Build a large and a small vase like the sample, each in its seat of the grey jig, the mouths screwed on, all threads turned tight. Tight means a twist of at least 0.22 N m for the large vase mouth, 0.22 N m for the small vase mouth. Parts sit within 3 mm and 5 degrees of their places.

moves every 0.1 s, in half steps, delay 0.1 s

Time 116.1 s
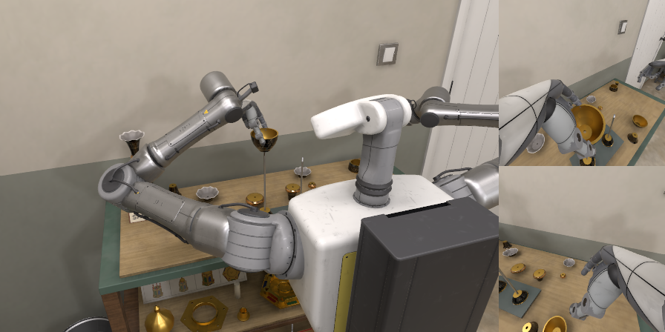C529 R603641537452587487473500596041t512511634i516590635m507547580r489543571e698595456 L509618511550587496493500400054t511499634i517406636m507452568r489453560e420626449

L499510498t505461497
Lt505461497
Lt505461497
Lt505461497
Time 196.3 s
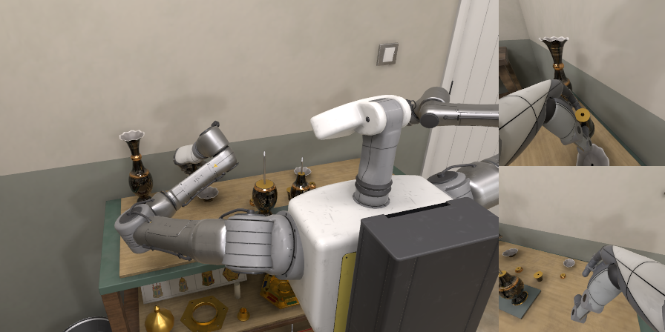C529 R602641537452587487473499596025t515522622i517580624m507547580r489543571e697593456 L448659544507582557599501486018t516474622i517427624m507452568r489453560e423654445

L561444466498538499500t500492498e485478492
L559444467499538498500t500492498
L559446467499538498500t500492498
L559446467500538500500t500492498
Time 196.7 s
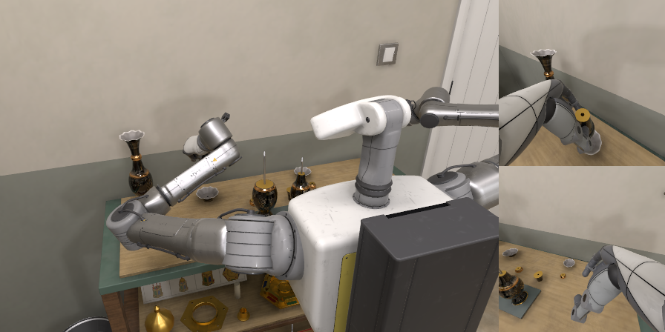C529 R602641537452587487473499596025t515522622i517580624m507547580r489543571e697593456 L462647537523582553592500460018t516474622i517427624m507452568r489453560e421649443

L561446466500540500500t500492498
L562446468499540498500t500492498
L560446469499538498500t500492498
L559448467499538498500t500492498e498470507
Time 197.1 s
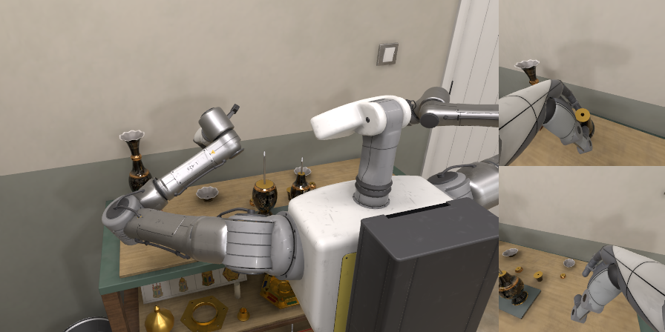C529 R602641537452587487473499596025t515522622i517580624m507547580r489543571e697593456 L474638531535582546579501438018t516474622i517427624m507452568r489453560e420646444

L559448467499538498500t500492498
L559450467499538498500t500492498
L561452466500540500500t500492498
L561456466500540500500t500492498
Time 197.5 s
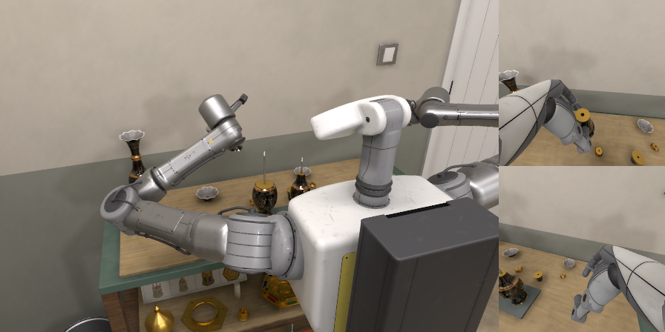C529 R602641537452587487473499596025t515522622i517580624m507547580r489543571e697593456 L488627524546582534559501419018t516474622i517427624m507452568r489453560e420640446

L561458466499538498500t500492498
L563466466499538498500t500492498
L561476466499538498500t500492498
L552496471499534498500t500492498
